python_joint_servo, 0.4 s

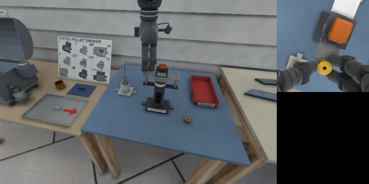R joints 137 3 -109 104 -63 42 -14, 601 180 232, 0 0 -100, -90 -44 1, 15, tips 0 -20 176, 15 17 178, -15 17 178. Torso joints 463. Base. Camera 134 30 507, 70 28 -65, 37 -93 0
arm.servo_j([2.390, 0.061, -1.901, 1.810, -1.094, 0.731, -0.236])
arm.gripper.move(0.015)
arm.move_thumb(0.000, -0.020, 0.176)
arm.move_index(0.015, 0.017, 0.178)
arm.move_middle(-0.015, 0.017, 0.178)
torso.move(0.463)
base.move(0.000, 0.000, 0.000)

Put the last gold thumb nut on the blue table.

arm.servo_j([2.398, 0.061, -1.899, 1.802, -1.101, 0.743, -0.243])
arm.gripper.move(0.001)
arm.move_thumb(0.000, -0.012, 0.173)
arm.move_index(0.015, 0.011, 0.176)
arm.move_middle(-0.015, 0.011, 0.176)
